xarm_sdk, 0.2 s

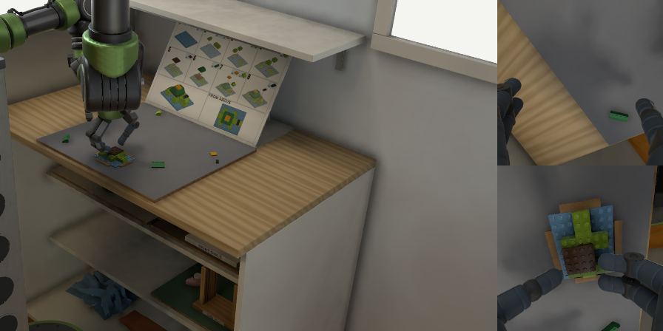R 342 85 31, -3 7 -100, -100 5 3, 34, tips 0 -26 129, 12 26 131, -12 25 131. L 389 224 110, 25 18 -95, -66 -69 -30, 126, tips 0 72 146, 12 -71 147, -12 -71 147. Base. Camera -642 -1063 779, 71 53 -46, 62 -78 8
right.set_servo_cartesian([341.5, 84.8, 31.0, 178.3, 3.8, -93.2])
right.set_gripper_position(228)
right.move_thumb(0.0, -25.8, 129.3)
right.move_index(11.5, 25.5, 131.1)
right.move_middle(-11.5, 24.5, 130.8)
left.set_servo_cartesian([389.4, 223.8, 109.7, -162.4, -3.1, -44.7])
left.set_gripper_position(847)
left.move_thumb(0.0, 71.6, 146.0)
left.move_index(11.5, -71.3, 147.1)
left.move_middle(-11.5, -71.1, 147.0)
base.move(0.0, 0.0, 0.0)

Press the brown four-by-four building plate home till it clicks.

right.set_servo_cartesian([341.6, 84.8, 30.9, 178.3, 3.8, -93.2])
right.move_thumb(0.0, -25.5, 129.4)
right.move_index(11.5, 25.4, 131.0)
right.move_middle(-11.5, 24.8, 130.9)
left.set_servo_cartesian([383.2, 210.8, 93.7, -168.5, -3.0, -34.3])
left.set_gripper_position(850)
left.move_thumb(0.0, 75.2, 145.7)
left.move_index(11.5, -73.4, 147.2)
left.move_middle(-11.5, -73.6, 147.0)
